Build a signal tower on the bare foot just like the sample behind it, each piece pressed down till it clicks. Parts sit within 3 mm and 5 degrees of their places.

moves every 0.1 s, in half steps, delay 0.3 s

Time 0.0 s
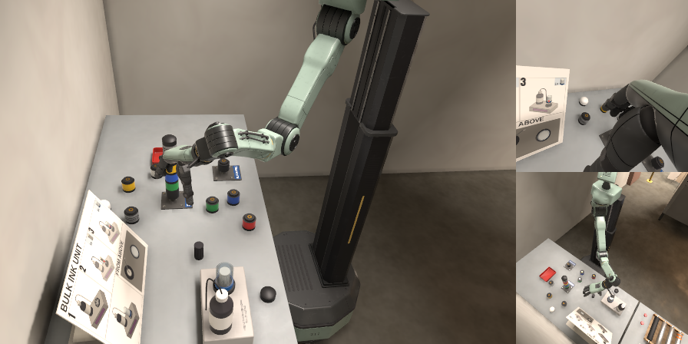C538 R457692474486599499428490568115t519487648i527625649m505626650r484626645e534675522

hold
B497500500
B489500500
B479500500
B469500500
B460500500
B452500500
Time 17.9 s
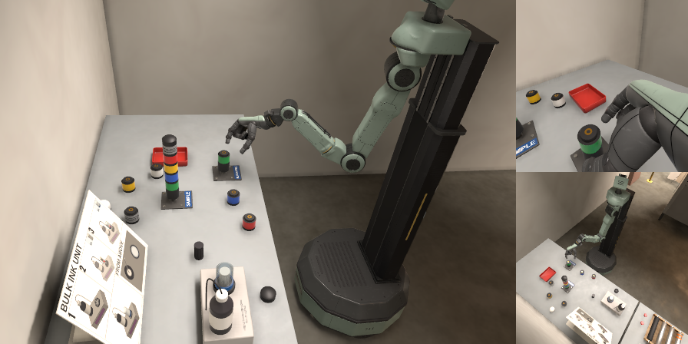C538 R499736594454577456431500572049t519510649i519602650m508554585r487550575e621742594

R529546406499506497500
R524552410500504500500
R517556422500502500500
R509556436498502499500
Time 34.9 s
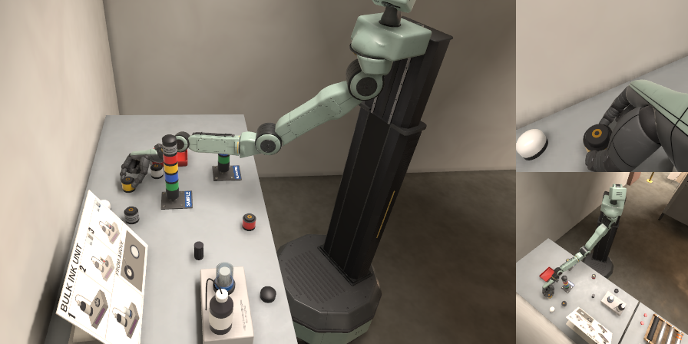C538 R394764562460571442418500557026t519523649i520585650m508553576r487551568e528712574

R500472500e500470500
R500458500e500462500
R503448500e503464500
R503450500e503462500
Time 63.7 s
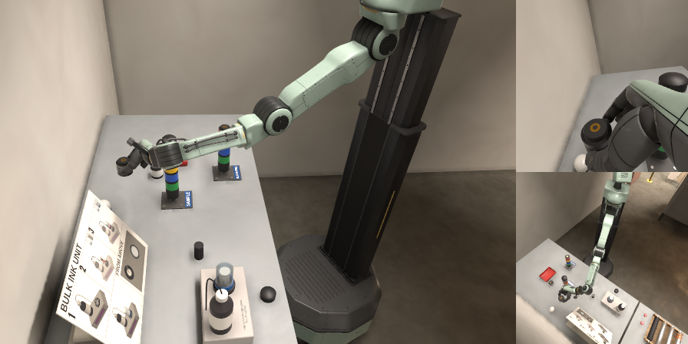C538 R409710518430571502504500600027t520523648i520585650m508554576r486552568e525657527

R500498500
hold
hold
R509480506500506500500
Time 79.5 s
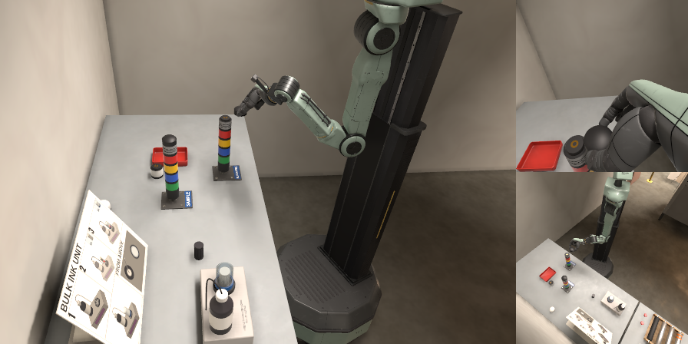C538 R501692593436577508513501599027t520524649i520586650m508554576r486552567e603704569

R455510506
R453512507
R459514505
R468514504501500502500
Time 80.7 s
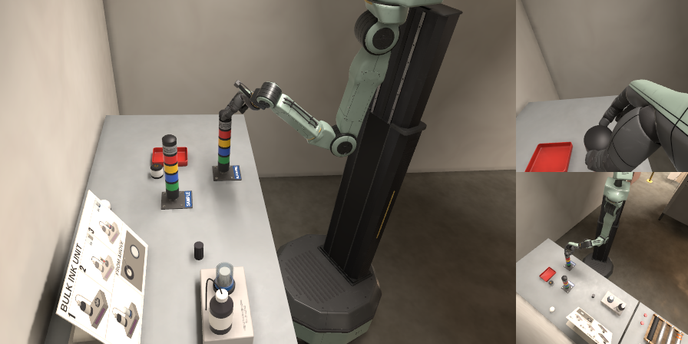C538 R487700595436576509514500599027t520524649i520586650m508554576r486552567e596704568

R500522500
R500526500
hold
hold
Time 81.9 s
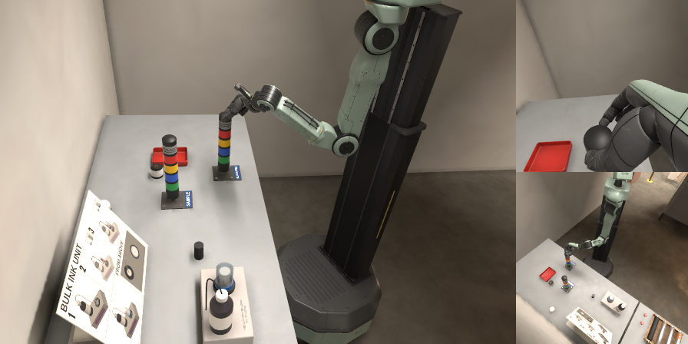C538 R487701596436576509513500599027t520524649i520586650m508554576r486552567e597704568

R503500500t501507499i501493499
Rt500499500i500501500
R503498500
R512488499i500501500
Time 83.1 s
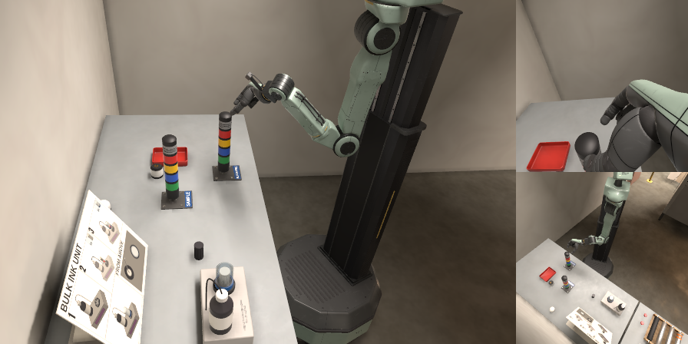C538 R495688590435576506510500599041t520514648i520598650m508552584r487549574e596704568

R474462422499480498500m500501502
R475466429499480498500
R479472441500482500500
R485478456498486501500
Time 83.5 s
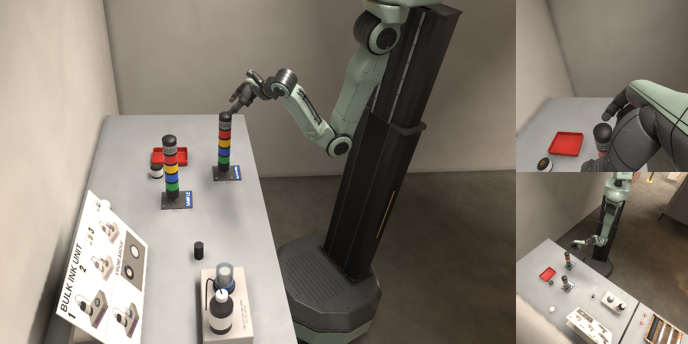C538 R491679574435576498497500600050t520508649i520603650m508552589r487548579e586703563

R490484470498490501500
R495492484
hold
hold
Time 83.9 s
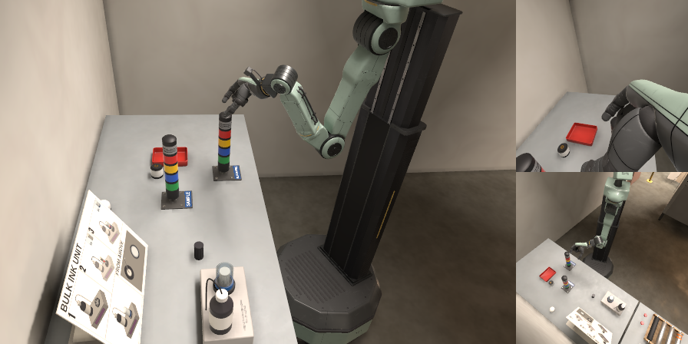C538 R487674564436576491486500599051t520508649i520603650m508553589r487548579e580701559

hold
hold
hold
hold
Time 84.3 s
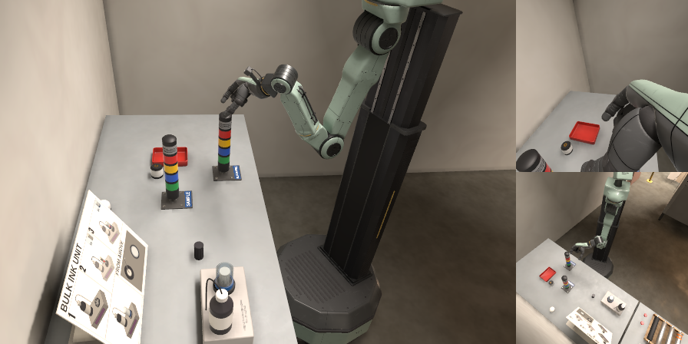C538 R487674563436576491486500599051t520508649i520603650m508553589r487548579e580701559

hold
hold
hold
hold
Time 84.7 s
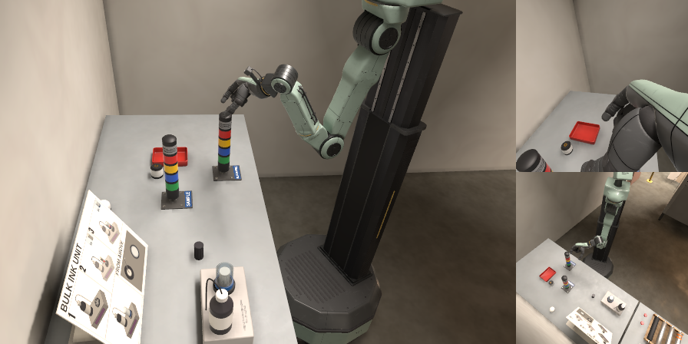C538 R487674563435576491486500599051t520508649i520603650m508553589r487548579e580701559

hold
hold
hold
hold
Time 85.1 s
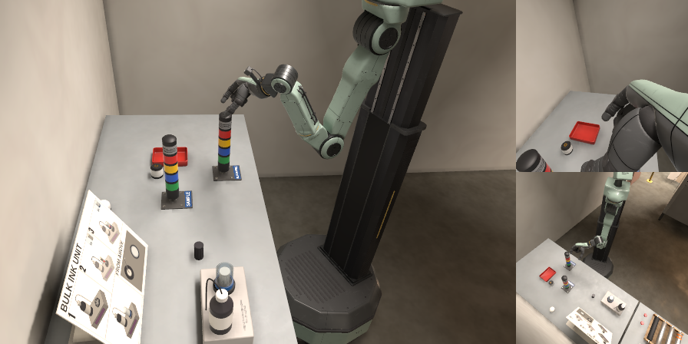C538 R487674563435576491486500599051t520508649i520603650m508553589r487548579e580701559

done
